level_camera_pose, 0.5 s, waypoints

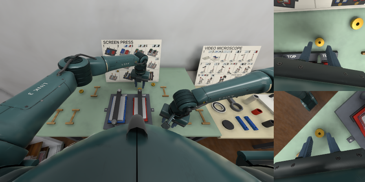R 162 468 176, 0 100 0, -87 0 50, 40. L 20 469 440, 0 100 0, 96 0 -26, 40. Base. Head 0 50. Camera 521, 0 77 64, 100 0 0
R540617294500600500413500550040 L505617360500600500596500474040 B500500500 E500500

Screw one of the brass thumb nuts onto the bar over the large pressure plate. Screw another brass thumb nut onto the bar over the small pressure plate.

R540626294 L505626360 E499500
